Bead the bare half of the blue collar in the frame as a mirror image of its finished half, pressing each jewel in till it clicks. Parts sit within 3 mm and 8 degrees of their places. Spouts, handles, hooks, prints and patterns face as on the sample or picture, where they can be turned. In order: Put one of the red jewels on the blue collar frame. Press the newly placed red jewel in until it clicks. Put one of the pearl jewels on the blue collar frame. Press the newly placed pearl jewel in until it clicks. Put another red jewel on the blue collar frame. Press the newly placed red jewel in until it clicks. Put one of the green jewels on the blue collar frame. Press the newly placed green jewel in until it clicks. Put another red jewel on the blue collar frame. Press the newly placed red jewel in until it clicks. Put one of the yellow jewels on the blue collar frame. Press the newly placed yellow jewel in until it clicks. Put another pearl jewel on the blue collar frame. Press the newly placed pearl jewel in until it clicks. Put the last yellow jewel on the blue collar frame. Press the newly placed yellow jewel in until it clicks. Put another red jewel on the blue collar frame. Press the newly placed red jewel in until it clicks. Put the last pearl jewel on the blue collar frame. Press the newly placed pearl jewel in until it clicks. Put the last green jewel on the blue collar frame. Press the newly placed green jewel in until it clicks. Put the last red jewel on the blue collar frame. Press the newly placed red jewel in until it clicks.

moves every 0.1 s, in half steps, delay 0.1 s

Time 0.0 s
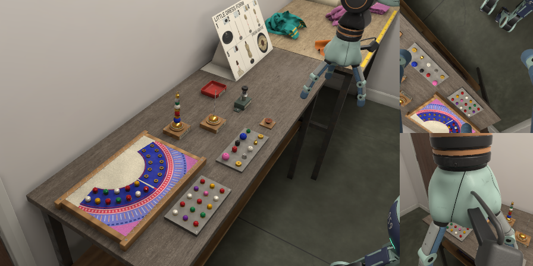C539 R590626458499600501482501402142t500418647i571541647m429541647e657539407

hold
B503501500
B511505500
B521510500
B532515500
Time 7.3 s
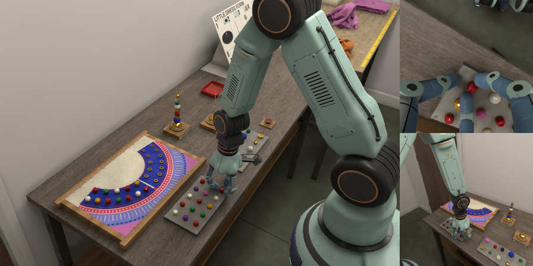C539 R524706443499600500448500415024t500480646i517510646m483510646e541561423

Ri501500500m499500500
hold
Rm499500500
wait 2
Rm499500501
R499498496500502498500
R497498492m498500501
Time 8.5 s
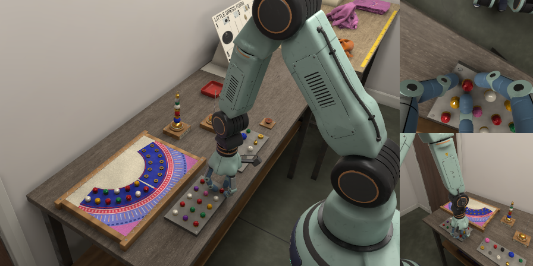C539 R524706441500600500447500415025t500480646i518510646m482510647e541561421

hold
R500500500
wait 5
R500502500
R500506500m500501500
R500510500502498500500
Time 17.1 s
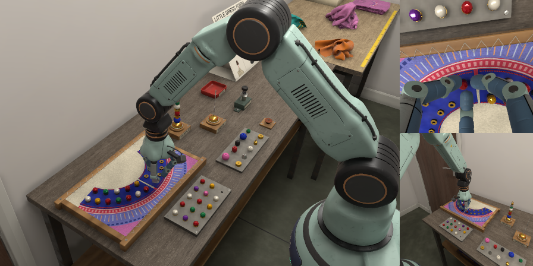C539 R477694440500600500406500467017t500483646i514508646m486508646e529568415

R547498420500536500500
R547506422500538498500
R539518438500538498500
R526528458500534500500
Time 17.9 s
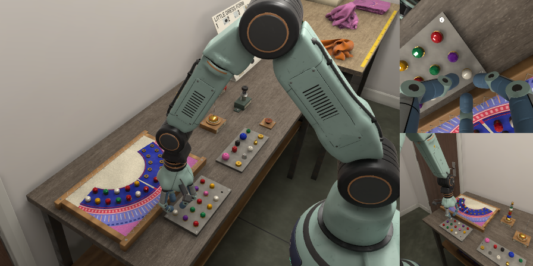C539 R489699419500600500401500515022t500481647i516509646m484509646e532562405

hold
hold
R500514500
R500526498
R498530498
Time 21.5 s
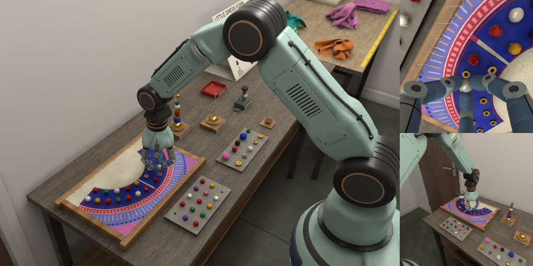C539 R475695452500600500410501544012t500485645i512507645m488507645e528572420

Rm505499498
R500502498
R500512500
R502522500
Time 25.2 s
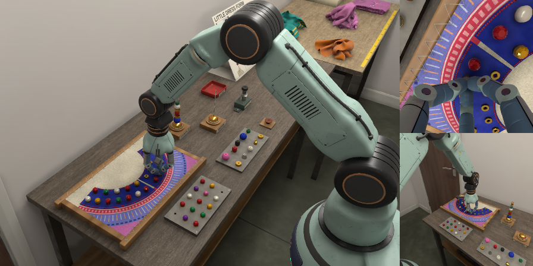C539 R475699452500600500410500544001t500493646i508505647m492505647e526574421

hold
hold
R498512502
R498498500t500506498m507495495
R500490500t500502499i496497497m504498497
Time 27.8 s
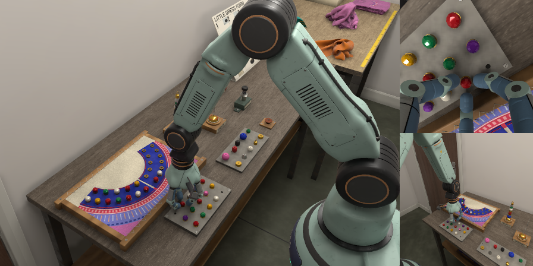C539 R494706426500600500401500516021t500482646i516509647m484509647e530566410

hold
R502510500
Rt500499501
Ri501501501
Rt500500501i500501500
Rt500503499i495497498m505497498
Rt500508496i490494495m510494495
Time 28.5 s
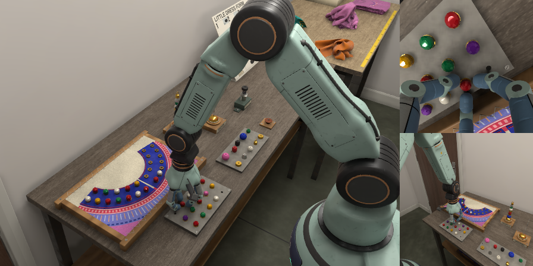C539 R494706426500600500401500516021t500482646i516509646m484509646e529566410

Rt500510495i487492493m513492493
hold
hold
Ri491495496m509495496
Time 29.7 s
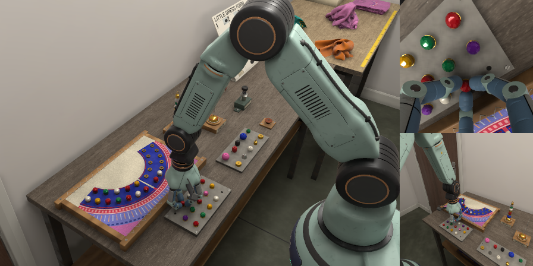C539 R494706426500600500401500516011t500485645i512506644m489506644e530566410

R484444531500504500500t500504499i495498498m505498498
R470450555500504500500
R460470572500504500500t500503499m504498498
R455490581500504500500i495498498
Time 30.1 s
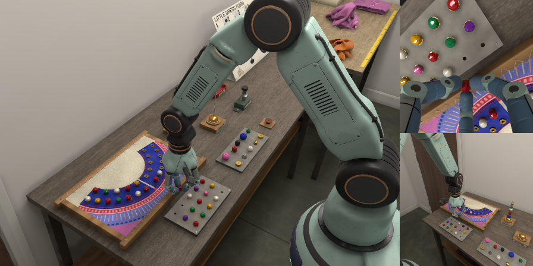C539 R490694433500600500402500518012t500485645i512507645m488507645e535561410

R454502586500506500500
R455504583500506500500i496498498
R462506572500504500500
R470508559502504500500
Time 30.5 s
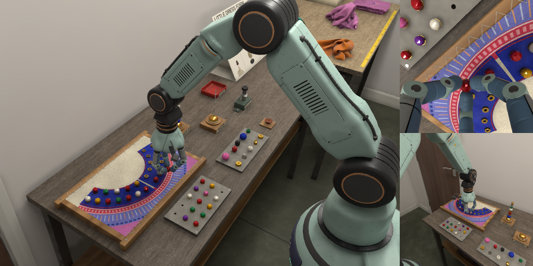C539 R481693450500600499402501522012t500485645i512507645m488507645e531568419

R481510537502504500500
R489508520
R495506507
hold
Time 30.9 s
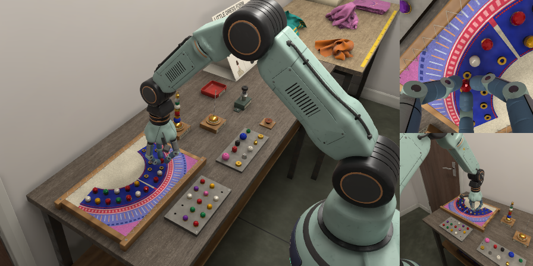C539 R476695459501600500403501524012t500485645i512507645m488507645e528574424

R500500500500500502500
hold
hold
R500512498
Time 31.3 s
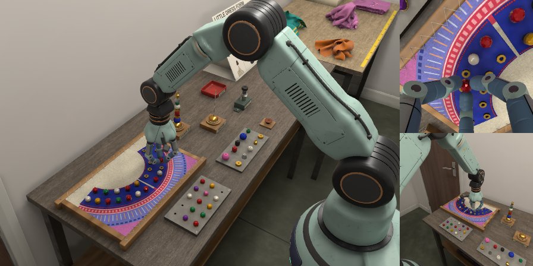C539 R476695460500600500403500524012t500485645i512507645m488507645e528574424

R500522498
R500524500
R500520500
R500516500
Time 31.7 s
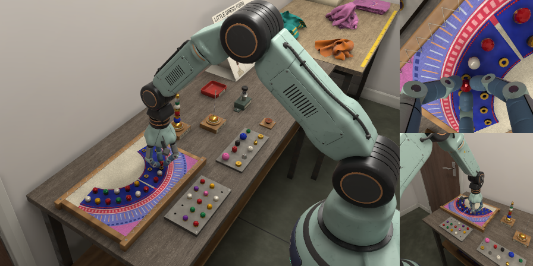C539 R476699460500600500403500524012t500485645i512507645m488507645e527576425

R502510500m504498498
R500506500
R500504500
hold
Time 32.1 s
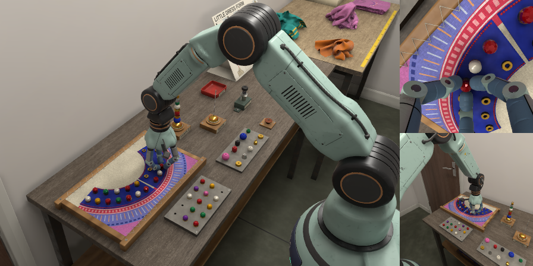C539 R476701460500600500403500524012t500485645i512507645m488507645e526577425

hold
Rt500501499i498499499m502499499
Rt500499500i500499500m500499500
Rt500498500i502501500m498501500
Rt500498500
Ri502501500
Rt500499500i501501500m499501500
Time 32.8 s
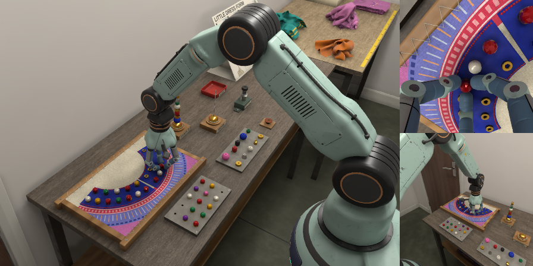C539 R476701460500600500403500524015t500483645i513507645m487507645e526577425

R500494500t500498501i502502501m498502501
R500486500t500498501i503502501m497502501
R500482500t500502502i499499502m501499502
R500486500t500503501m502499501
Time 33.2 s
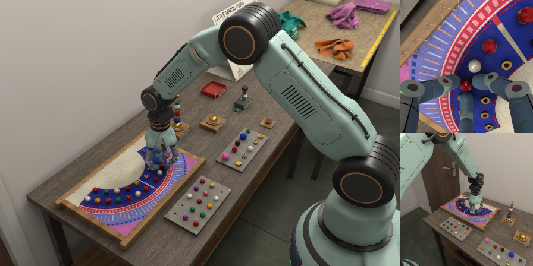C539 R476700460500600500403500524020t500482646i515509645m485509645e526576425

R500490500t500504501
Rt500506500i495497500m504498500
Rt500506500i495497500m504498500
Rt500506499i495497499m504498500
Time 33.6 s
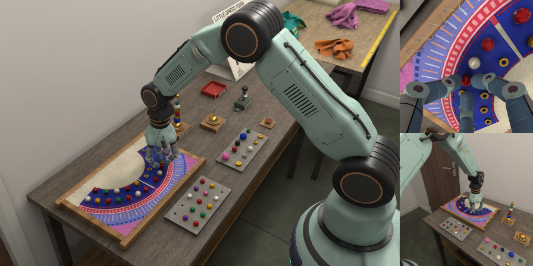C539 R476698459500600500403500524014t500486647i513507647m487508646e527575424

R500502500t500506500i495497500m504497500
Rt500505500i495497500m504497500
R500506500t500505500i495498500m504497500
R500510500i496498500m505497500
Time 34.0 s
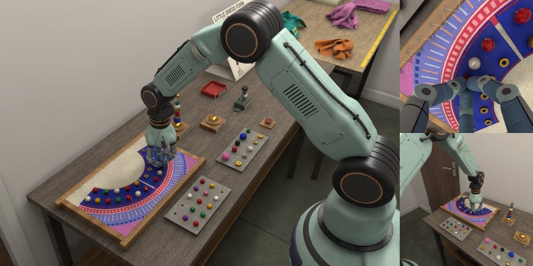C539 R476698459500600500403500524002t500493647i508504647m491505647e527575425

R500514500t500507497i491495495m507496496
R500518502t500507496i491494494m508496495
R500524500
R500526502
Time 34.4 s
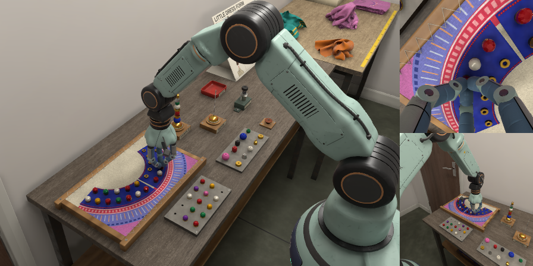C539 R476699459500600500403500524000t500494647i507505648m492505648e527576425

R498528502
R498528502
hold
hold
R498514502
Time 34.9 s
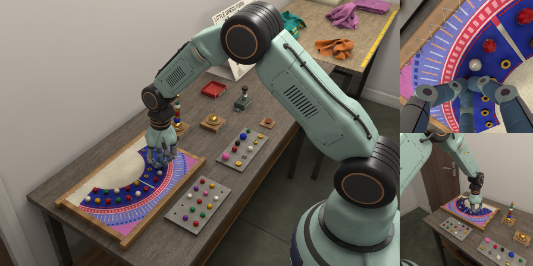C539 R476699459500600500403500524001t500494646i508505648m492505647e527576425

R498500502
R500490500t500502498i495496496m504497497
R503484495t500493500i503501498m496501499
R513476480500494500500t500488500i509505499m491505500
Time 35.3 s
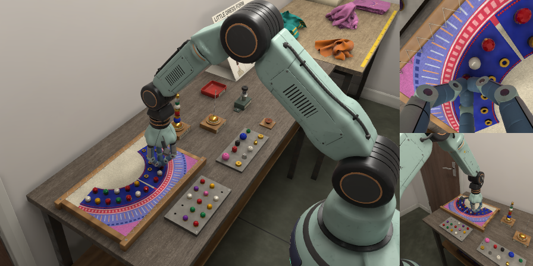C539 R476698459500600500403500524000t500493646i507504647m493505646e527575425

R525472460500486500500t500489500i509505500m491505500
R540480440500476500500m493504501
R552492424500470500500t500497500i504502501
R555498417500466500500
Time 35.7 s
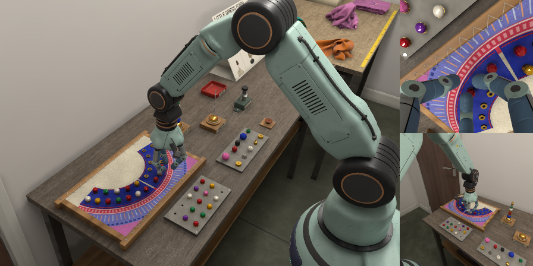C539 R483693449500600500401500511020t500482646i515509646m484509646e532568419

R556498415500464498500
R557502417500462498500
R553510422498462498500
R545518433498466498500
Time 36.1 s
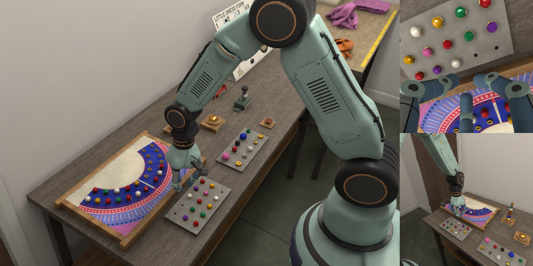C539 R495694431500600501401500483022t500481646i516509647m484509647e537559410

R533524451498470500500
R520526471498474500500
R508522487500482498500
R501512496500490498500
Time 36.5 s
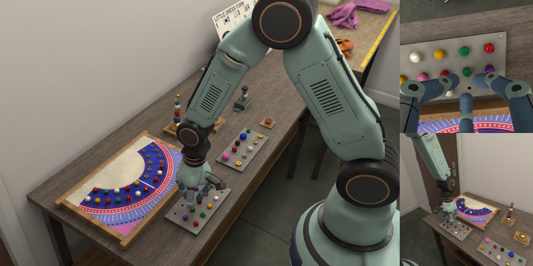C539 R501699422500600500407500463022t500481646i516509647m484509647e537558406

R500504500
hold
hold
R500512500
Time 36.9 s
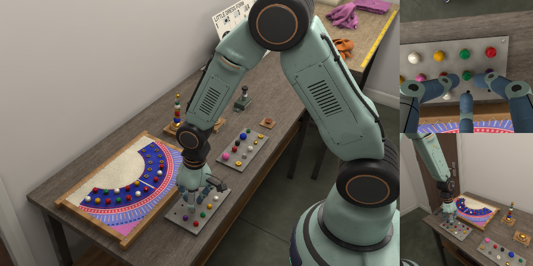C539 R501700422501600500408501460022t500481646i516509647m484509647e536559407

R500524500
R500530500
R500528500
R500522500
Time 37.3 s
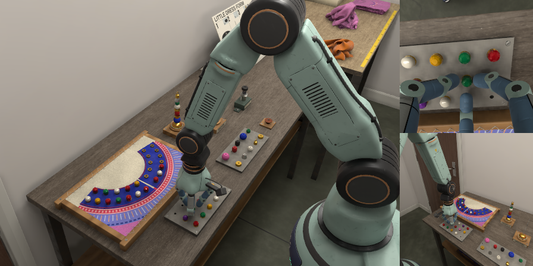C539 R501705422501600500408501460022t500481646i516509647m484509647e533562408

R500514500
R500510498
R500510500500500500500
hold
Ri500502501
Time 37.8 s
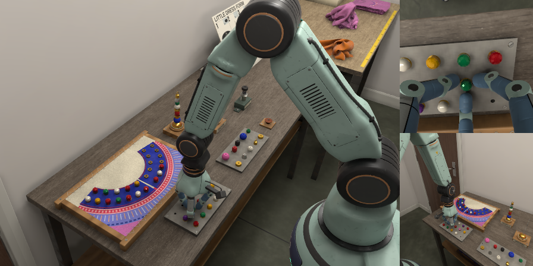C539 R501706421500600500408500460021t500481646i516509646m484509646e531564408

Ri500501501m500501501
Rt500503499i495498498m505498498
Rt500508497i490495496m510495496
Rt500510495i487493493m513493493
Rm510495495
Rt500507497i490495495m509495495
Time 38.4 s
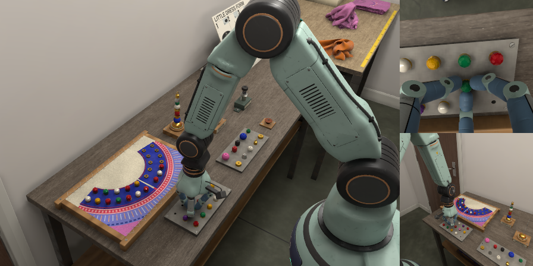C539 R501707422500600500408500460012t500485644i512506644m488506644e531564409

hold
Rt500506498
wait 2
R500496500t500505499i492496497m507497497
R500484500t500504499i493497497m506497497
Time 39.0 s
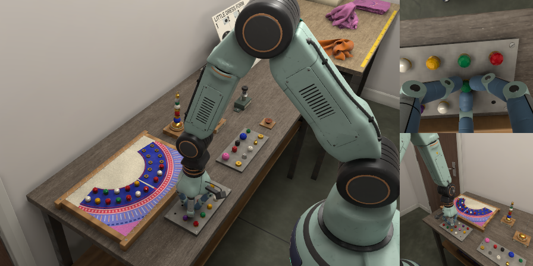C539 R501707422501600500408501460011t500486644i512506644m489506644e531564409

R497462505500504500500i494497497
R492446513500508500500m505498498
R479446535500512500500t500503498
R464456562500518500500i495498497
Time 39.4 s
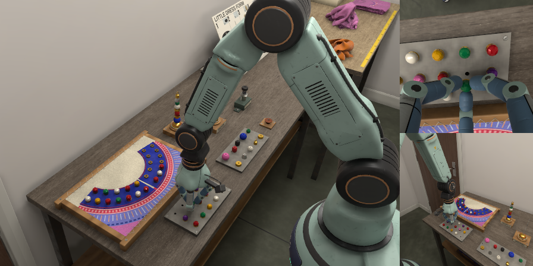C539 R501700423500600500407500463012t500486645i512507645m488506644e536559407

R455474579500522500500t500503499i495498498
R452490586500522500500
R450496588500524500500t500503499
R450500588500524500500m504498498
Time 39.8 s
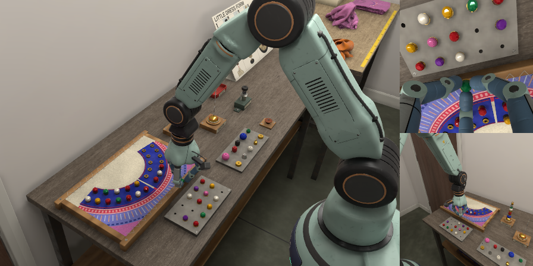C539 R492693438500600500403500477012t500485645i512507645m488507645e536561413

R450502586502524500500
R452504584502524500500
R460506571502520502500
R468508559502518502500
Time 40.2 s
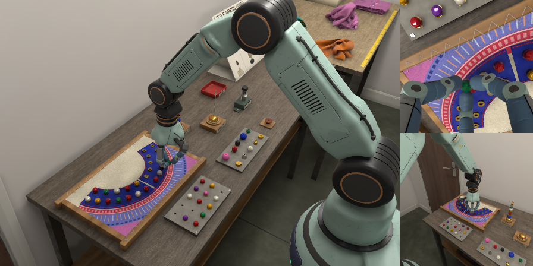C539 R481693457501600500400501495012t500485645i512507645m488507645e531570422

R477508540500514502500m505499498
R487508520500510500500
R495506509
R500502502502502502500m504498498
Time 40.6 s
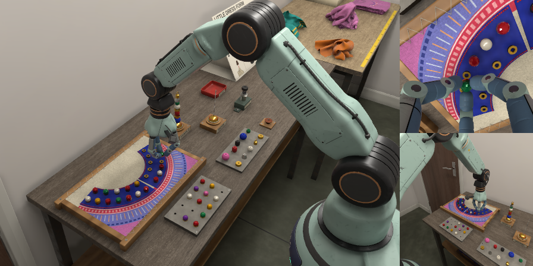C539 R476695467501600499400501506012t500485645i512507645m488507645e528576427

R500500500
hold
R500502498
R500512500
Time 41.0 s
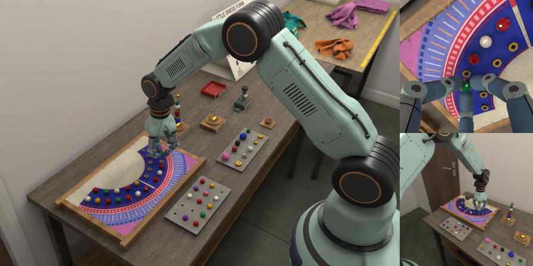C539 R475695467500600500400500507012t500486645i512507645m488507645e528576427

R500522500
R500524500
R500520500
R500514500
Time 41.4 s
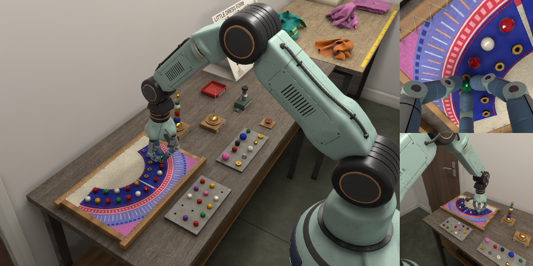C539 R475699467500600500400500507012t500486645i512507645m488507645e527578428

R500510500
R500506500
R500504500m504499498
hold
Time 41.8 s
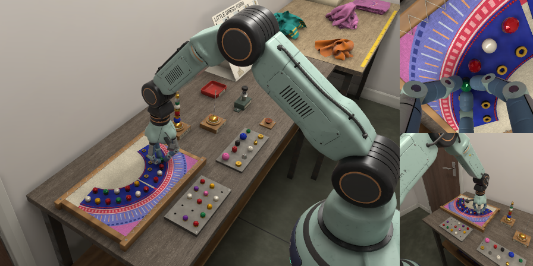C539 R475701467500600500400500507012t500485645i512507645m488507645e526579429

hold
Rt500502499i496498498m503499499
Rt500501500i499499500m501500500
Rt500499500i501501500m499500500
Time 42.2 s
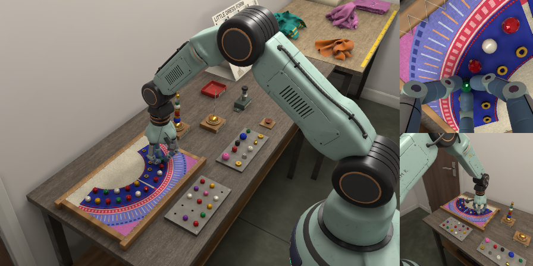C539 R475701467500600500400500507012t500486645i512507645m489507644e526579429

Rt500497500i502501500m498501500
Rm498501500
Ri501501500
R500498500t500499500i502501500m498501500
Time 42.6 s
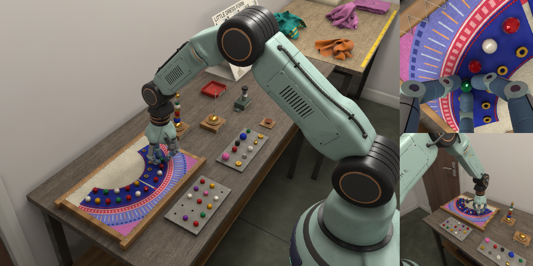C539 R475701467500600500400500507016t500483645i514508645m487508645e526579429

R500490500t500498501i503502501m497501501
R500482500t500502501i498499501m501499502
R500482500i498499501m501499502
R500488500t500503501m502499501
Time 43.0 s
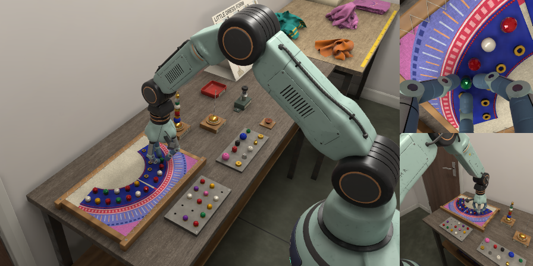C539 R475699467500600500400500507020t500482646i516509646m485509645e527578428

R500494500t500504500i496498500m504498500
R500496500t500504500i496498500m504497500
Rt500505500i496498500m504498500
R500502500t500504500i496498500m504497500
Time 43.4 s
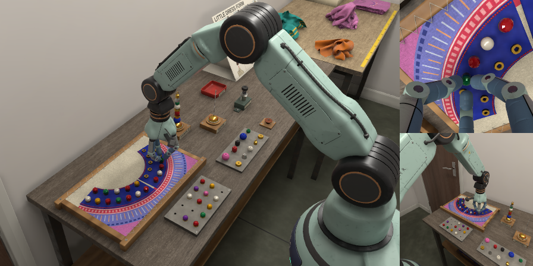C539 R475698467500600500400500507011t500487646i512507646m488507647e527577428

Rt500504500i496498500m505497500
R500504500t500504500i496498500
R500508500t500504500i496497500m505497500
R500512500t500505500i496497500
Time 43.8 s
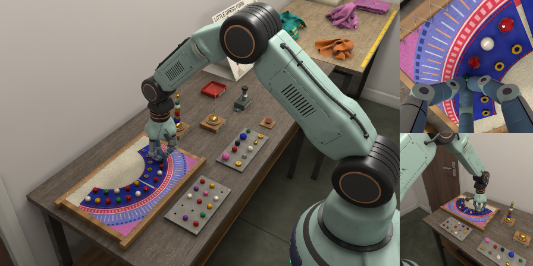C539 R475698467500600500400500507002t500491646i508505647m493504647e527577428

R500514500t500505497i492495495m509495495
R500518500
R500522500
R502524500m508496495
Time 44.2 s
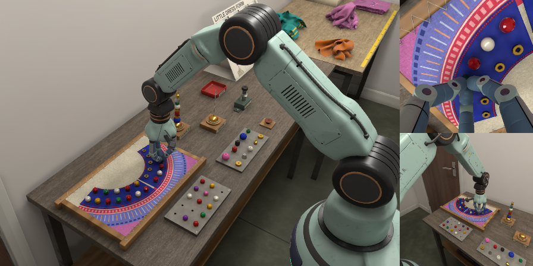C539 R475699467500600501400499507001t500492647i508504647m493504648e527578428

R502524500
hold
hold
R500508500
R500496500t500504499i493496497m506496497
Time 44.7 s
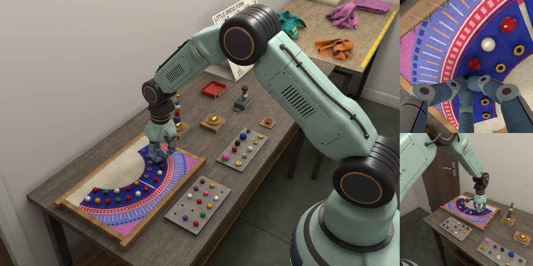C539 R475700467499600501400499507001t500492646i509505647m493504647e527579429

R502486498t500501500i498499499m502499499
R505478495t500498500i501501500m499501500
R517474479t500489500i510506500m489506500
R532474459500498498500i509505500m490506500
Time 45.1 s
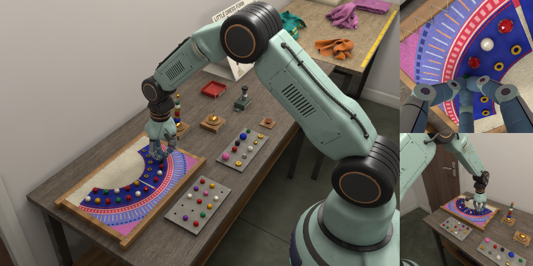C539 R476697466500600500400500507001t500492646i508504647m493504647e528576428

R550482438
R560492427500498500500m496502500
R567496420
R567500418498498500500
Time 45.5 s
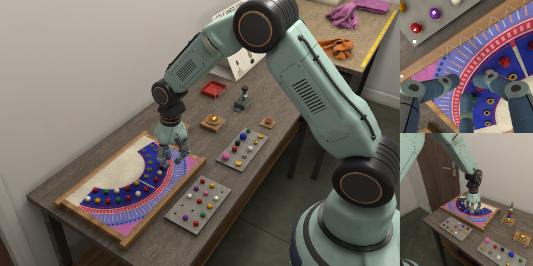C539 R486693454500600501400500506021t500482646i516509647m484509647e534566420

R567504418498496498500
R564508424
R553516436
R541524450500498498500
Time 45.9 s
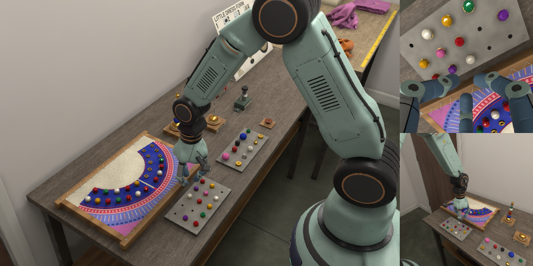C539 R500694437500600500400500504022t500481646i517509647m483509647e540558412

R524526470
R510522486
R504514497
hold
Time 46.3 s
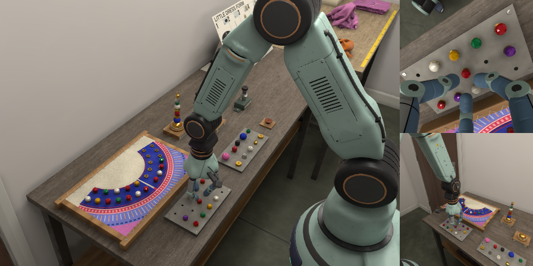C539 R506699429501600500400501503022t500481646i517509647m483509647e539558410

R500500500
hold
R500502500
R500512500
R500524502
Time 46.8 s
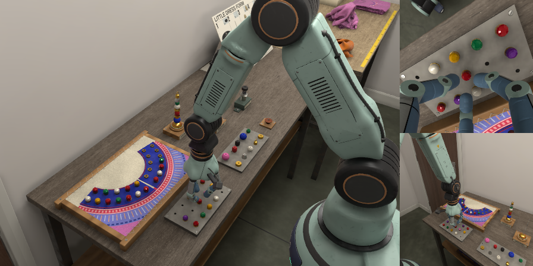C539 R506700429501600500400501503022t500481646i517509647m483509647e538559411

R500530502
R500528500
R500522498
R500516500
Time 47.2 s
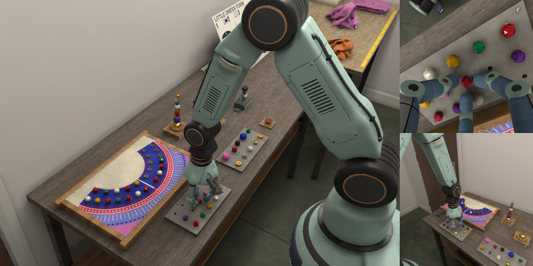C539 R506705430501600500400501503022t500481646i517509647m483509647e534562413

hold
R502508500
hold
Ri499502501m500502501
Ri499501500m501501500
